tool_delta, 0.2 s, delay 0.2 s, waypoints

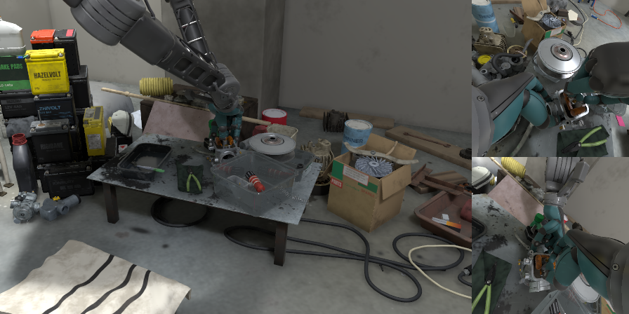R -17 538 1142, 1 100 0, 24 0 97, 0, tips 20 38 107, 19 53 109, 7 45 64, -10 43 56. L -31 579 1190, -25 66 -71, -88 -46 -11, 18, tips 17 -23 124, 15 -68 125, 7 -45 63, -10 -43 56. Base. Camera 639, 1 46 89, 100 -2 0

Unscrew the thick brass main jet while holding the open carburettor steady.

R499501498500500500500t501517489i504481485m500500499r500500500 L499500499500500500485t499489498i501508498m500500500r500501500 B500500500
